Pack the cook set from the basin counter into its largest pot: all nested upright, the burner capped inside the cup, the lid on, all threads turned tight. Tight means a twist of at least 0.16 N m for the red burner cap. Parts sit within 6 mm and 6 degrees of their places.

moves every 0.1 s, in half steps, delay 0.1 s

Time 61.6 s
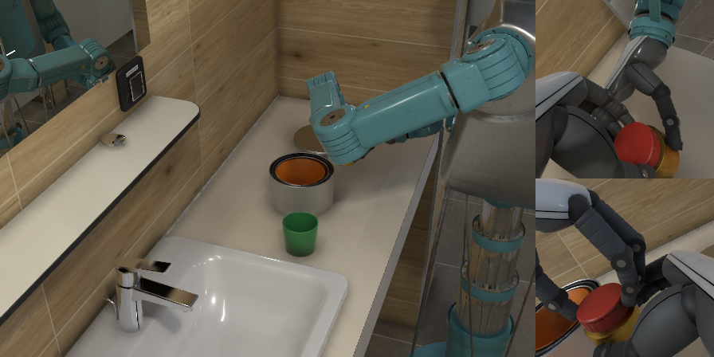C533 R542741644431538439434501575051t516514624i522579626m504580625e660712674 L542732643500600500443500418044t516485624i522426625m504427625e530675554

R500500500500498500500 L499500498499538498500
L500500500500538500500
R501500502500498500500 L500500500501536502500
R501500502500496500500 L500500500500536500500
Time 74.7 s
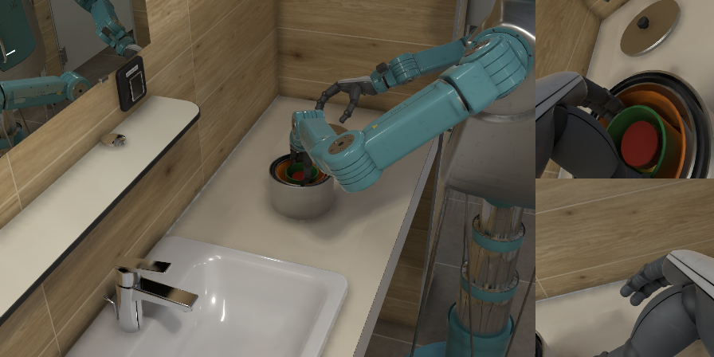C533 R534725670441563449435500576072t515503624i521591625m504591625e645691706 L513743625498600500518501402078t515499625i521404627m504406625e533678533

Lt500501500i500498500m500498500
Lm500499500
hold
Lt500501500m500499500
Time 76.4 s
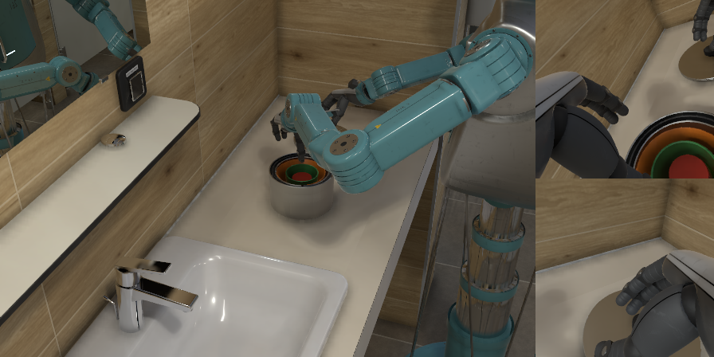C533 R532744693443580480469502595044t516517625i521576625m504576625e637695699 L506723626508597522551515415080t515500626i521405626m504405625e533673525

R513516545505514493500t499500500i500501500 L455474470532452479500t500506498i500496499m500496500
R506508524504508495500 L453478462532452479500m500498500
L452480455532450479500
Rt500499500 L451482449530450480500
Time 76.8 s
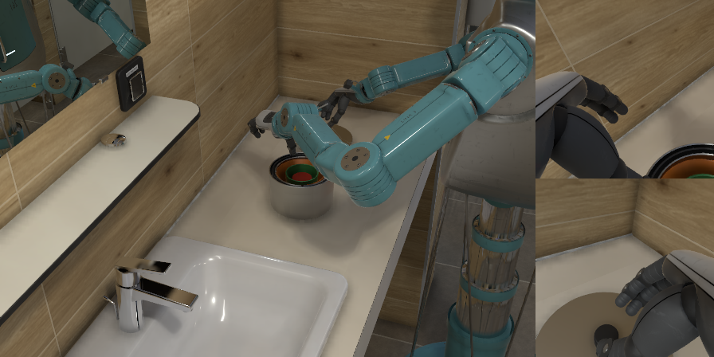C533 R535748704446584489480500598040t515519624i521574625m504575625e636695700 L496717621511588547580520444085t515503625i521403625m504403625e538676517

L451484446530450480500
L451484445530450480500
L451484446530450480500
L456484451529454482500
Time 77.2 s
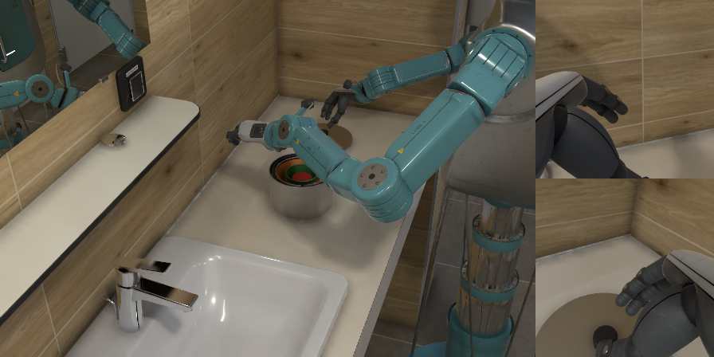C533 R535748705447584489480500598041t515518624i521575625m504575625e636695700 L485712610502574567597514481086t515503624i521403625m504403625e545680511

L461488455526460484500
L471492466520468487500
L479494477513478491500
L490496489506488495500
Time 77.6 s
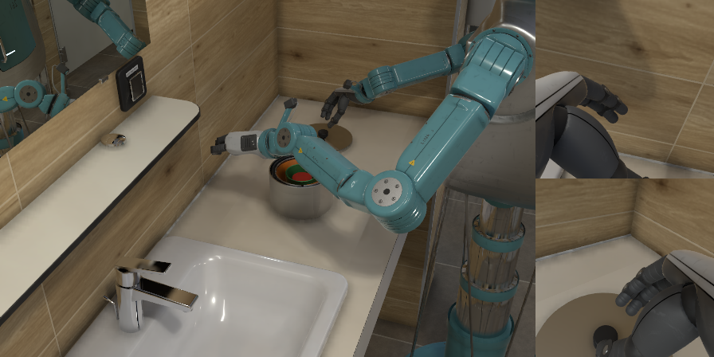C533 R535748704447584489480500598041t515518624i521575625m504575625e636695700 L476709601489560579599503512086t515503624i521403625m504403625e551685509

hold
hold
hold
R493514499
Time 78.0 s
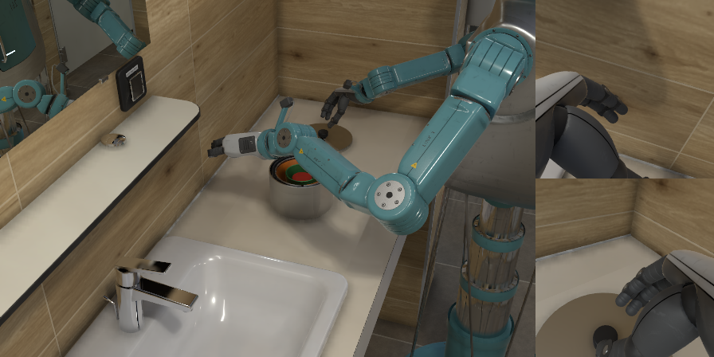C533 R535748705447584489480500598041t515518624i521575625m504575625e636695700 L474708600486559580598500518086t515503624i521403625m504403625e552687510

R485528497
R485536497
R490534498
R497532499
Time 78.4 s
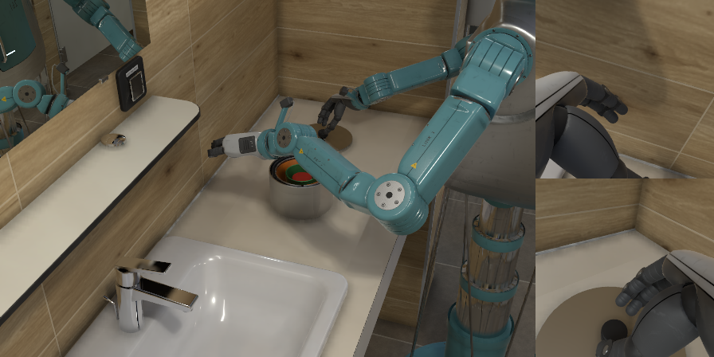C533 R532754704447584489480500598041t515518624i521575625m504575625e633696697 L474708600486559580598500518086t515503624i521403625m504403625e552687510

R499528498t500503500i500498500m500497500
R500516500t500505500i500495500m500495500
Rt500505500
R502502499t500505500i500496500m500495500
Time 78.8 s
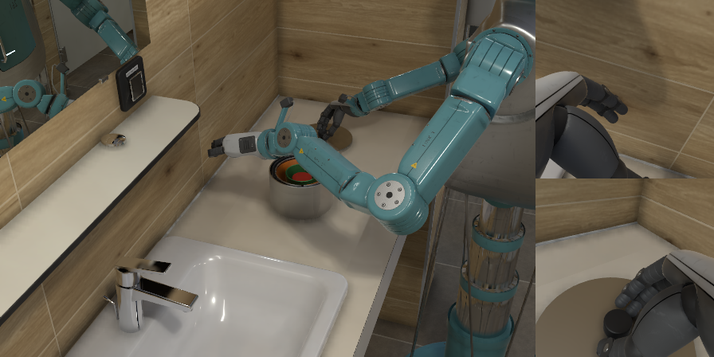C533 R532758704446584489480500598036t515521624i521572625m504572625e632697694 L474708600486559580598500518086t515503624i521403625m504403625e552687510

Rt500504500i500496500m500495500
Rt500504500i500496500m500495500
Rt500504500i500496500m500495500
Rt500505500i500495500m500501500
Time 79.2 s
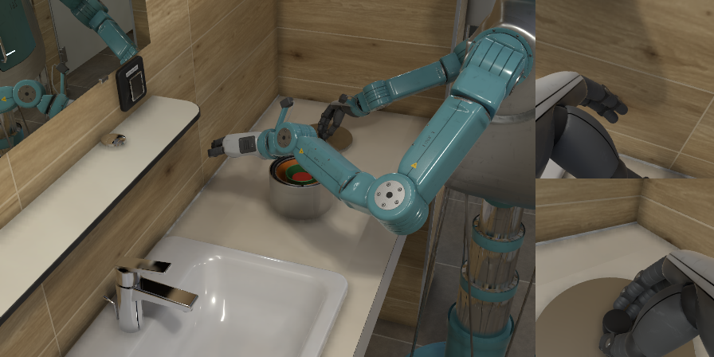C533 R532758704446584490480499598026t515526625i521567625m504567625e632698694 L474708600486559580598500518086t515503624i521403625m504403625e552687510

Rt500501500i500499500m500499500
Rt501509498i500495499m500497499
Rt501518495i500489497m500493498
Rt502523492i500485495m500492497
R500498500
R500476500t502523492i499484495m501491497
R498448501t501516495i499489497m501493498e506484524
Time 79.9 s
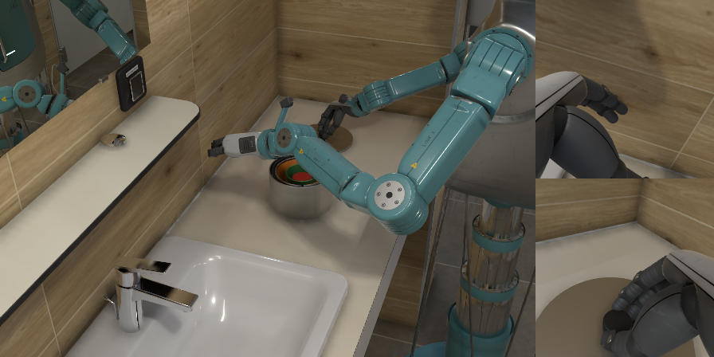C533 R533758704447584489480500598022t515529624i522565625m504565625e632698694 L474708600486559580598500518086t515503624i521403625m504403625e552687510

R496420497498498501500e506476533
R496406488500494500500t502517495m500493498e504476534
R491402471500488500500t502520494i499487496m500492498e499476528
R487410450500480500500t502522493i499486495m500491497e492478520
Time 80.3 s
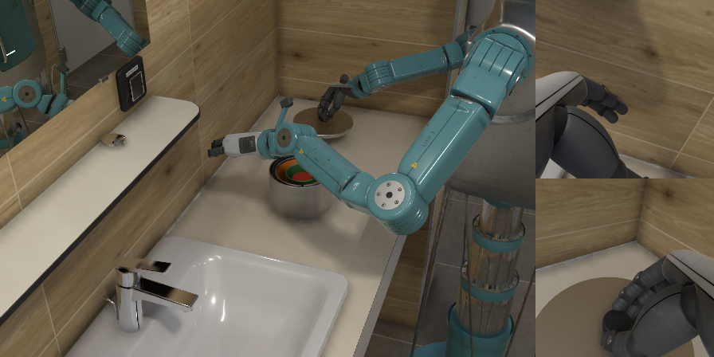C533 R532741702447584488477500597022t515528624i521565625m504565625e634694700 L474709600486559580598500517086t515503624i521403625m504403625e552687510

R482428428500472500500t502523492i499485495e485482510
R479452414500466500500e479488502
R477472404499462498500e474494493
R475486400500460500500e471498488
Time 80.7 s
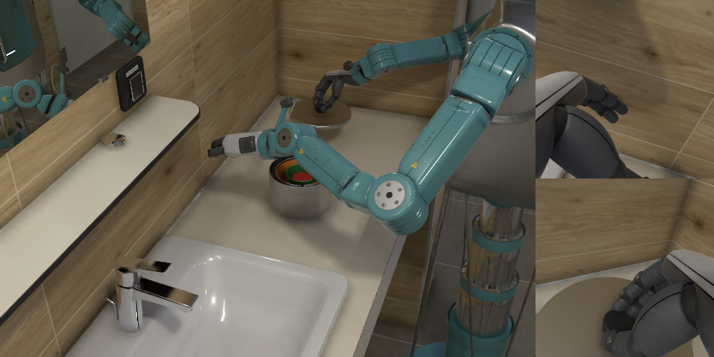C533 R528728686451584477457500590021t515528624i521565625m504565625e631690703 L474708600486559580598500518086t515503624i521403625m504403625e552687510

R474496399498458501500e470498482
R476498398498458501500e466498479
R476500398500460500500e461496478
R476500398500460500500e457494475
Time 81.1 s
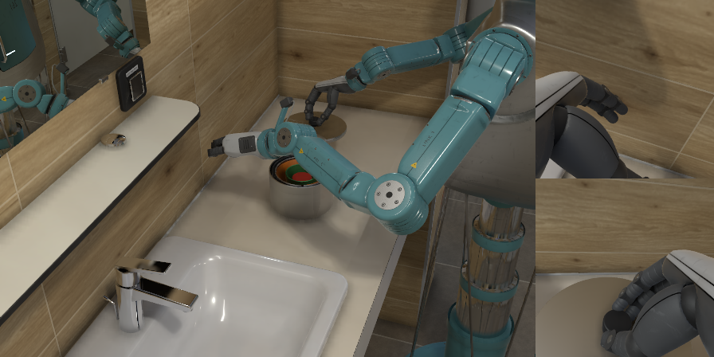C533 R523727663460584463432500573021t515528624i521565625m504565625e624689699 L474708600486559580598500518086t515503624i521403625m504403625e552686510

R473498397500460500500e456490471
R474498399498460501500e454488468
R475498400498460501500e453486466
R477498408500462500500e452482464
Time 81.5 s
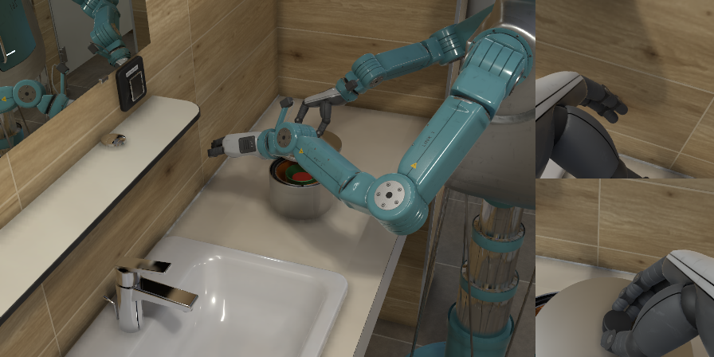C533 R516727638474584452412500547021t515528624i521565625m504565625e612687691 L474708600486559580598500518086t515503624i521403625m504403625e552687510

R482498426500472500500e461484469
R486498448500480500500
R495500473
R498498492498496501500
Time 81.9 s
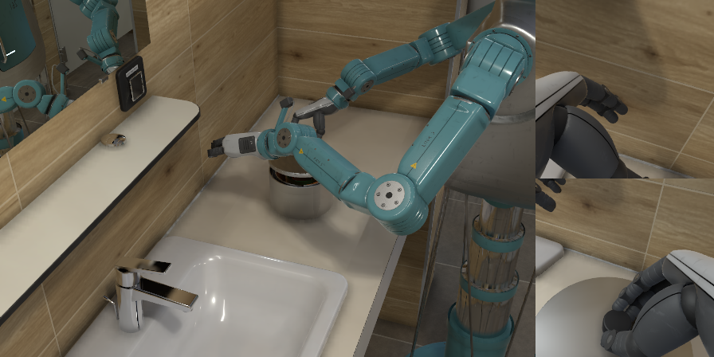C533 R514727626482584449405500532021t515528624i521565625m504565625e606684686 L474708600486559580598500518086t515503624i521403625m504403625e552687510

R501500502
hold
hold
hold
R495512496509500500500
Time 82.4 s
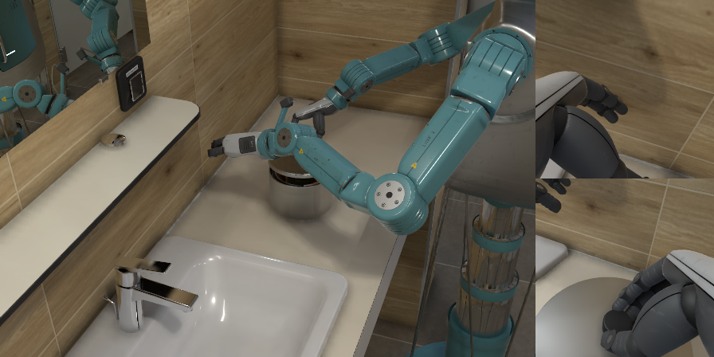C533 R514727626482584448405500532021t515528624i521565625m504565625e606684686 L474708600486559580598500518086t515503624i521403625m504403625e552687510

R491524491517500498500
R493526490512500498500
R497524495506500499500
R500522500
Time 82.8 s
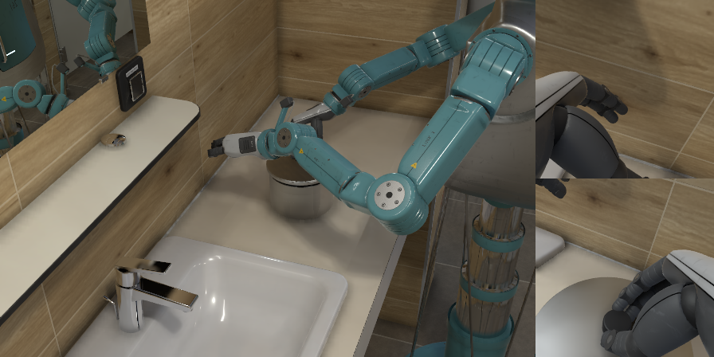C533 R512731625483588455405498532021t515528624i521565625m504565625e603684682 L474708600486559580598500518086t515503624i521403625m504403625e552687510

R501516502
R501510506
R502504508
R503504510
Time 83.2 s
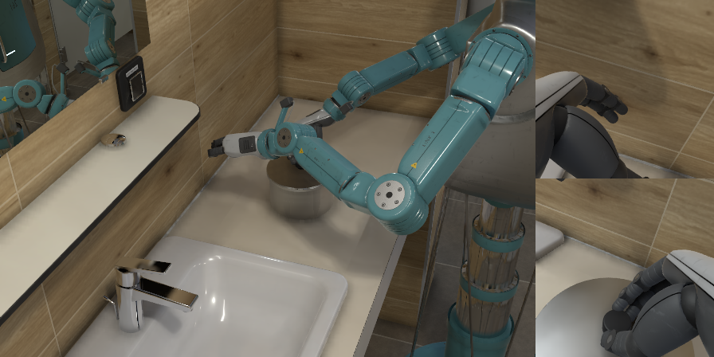C533 R512734625484588455405498531021t515528624i521565625m504565625e604686681 L474708600486559580598500518086t515503624i521403625m504403625e552687510

R503504505496500502500
R501504502495500503500
R500506500494500501500
hold
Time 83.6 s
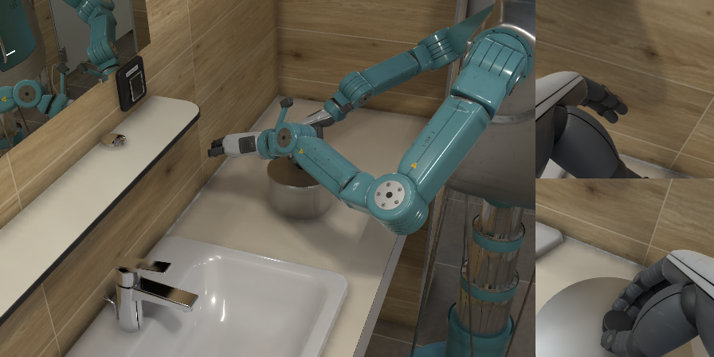C533 R513735627483587454405498532021t515528624i521565625m504565625e605687682 L474708600486559580598500518086t515503624i521403625m504403625e552687510

hold
Rt502517495i499489496m500493497
R500500500t501506499i500496499m500498499
R500498500t500499500i500501500m500501500
R501494502t500499500i500501500m500501500
R503476505t500498500i500502500m500502500
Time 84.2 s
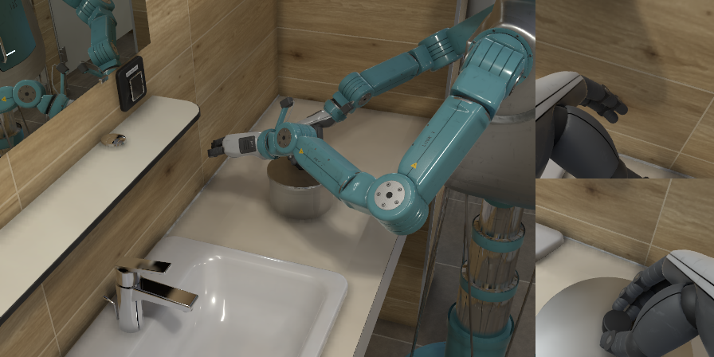C533 R513735627483586452405499532025t515527624i521566625m504566625e605687682 L474708600486559580598500518086t515503624i521403625m504403625e552687510

R507458512498502501500t500498500i500502500m500502500
R526452532495510503500t500495500i500506500m500506500e523494544
R546456548491518505500t500492500i500508500m500508500
R569476567486526507500t500494500
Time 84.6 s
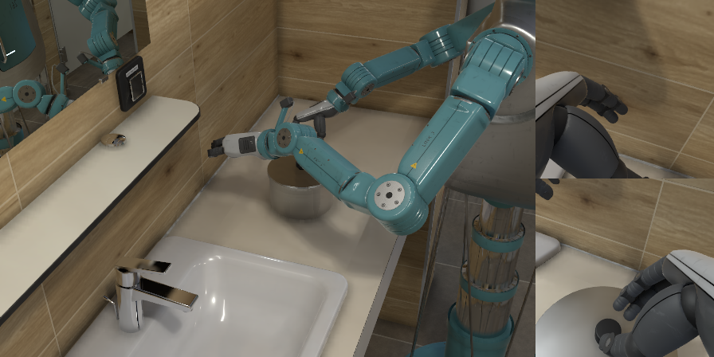C533 R515728630480585451406498535029t515525624i521569625m504569625e608685688 L474708600486559580598500518086t515503624i521403625m504403625e552687510

R584494578482534509500
R591504583481538510500e626540547
R590506581481538512500e629530539
R586506577481534512500e623520528
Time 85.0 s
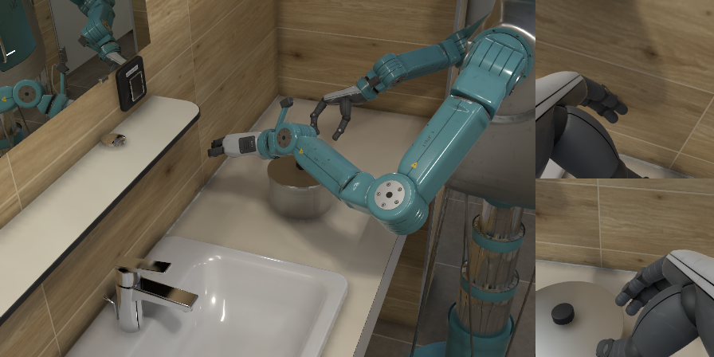C533 R534724648460576449419497559041t515519624i521575625m504575625e636694701 L474708600486559580598500517086t515503624i521403625m504403625e552686510

R577504568482532509500e611512518
R559504552486524507500e584504510
R541504535491516505500e557500506
R521504518496510502500
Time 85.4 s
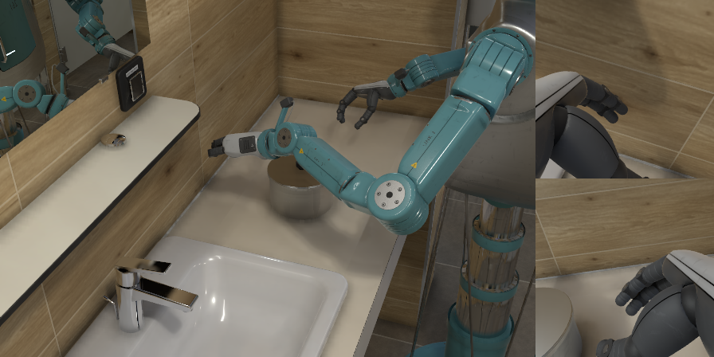C533 R547725660446568450432499573041t515519624i521575625m504575625e652695703 L474708600486559580598500517086t515503624i521403625m504403625e552686510

R507502505498504501500
hold
hold
hold
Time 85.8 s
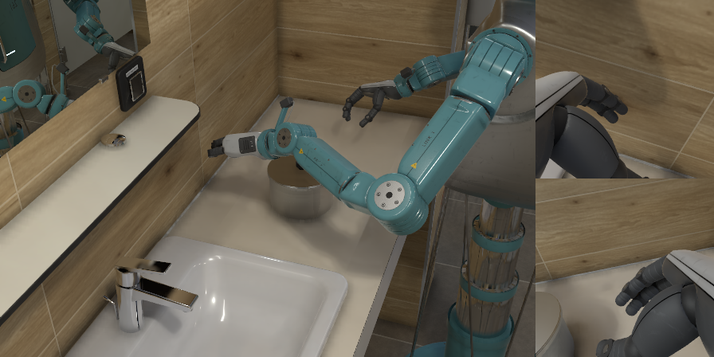C533 R550725662443566451435500576041t515519624i521575625m504575625e656695703 L474708600486559580598500518086t515503624i521403625m504403625e552687510

hold
hold
hold
hold
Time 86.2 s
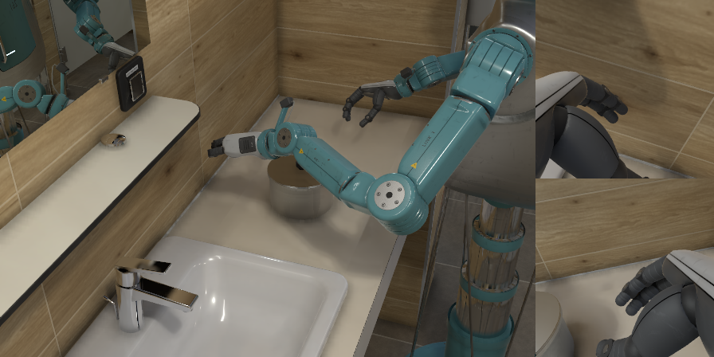C533 R550725662443566451435500576041t515519624i521575625m504575625e656695703 L474708600486559580598500518086t515503624i521403625m504403625e552687510

hold
hold
hold
hold
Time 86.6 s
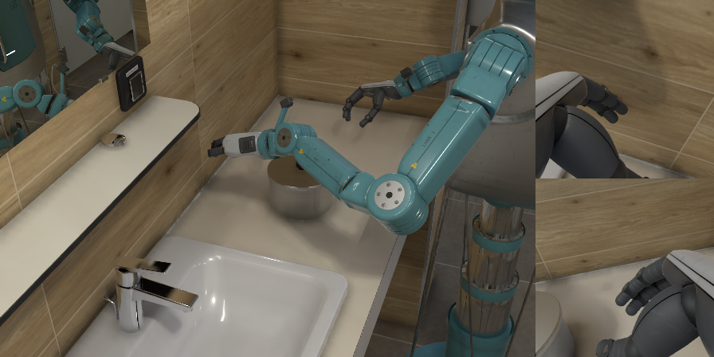C533 R550725662443566451435500576041t515519624i521575625m504575625e656695703 L474708600486559580598500518086t515503624i521403625m504403625e552687510

done
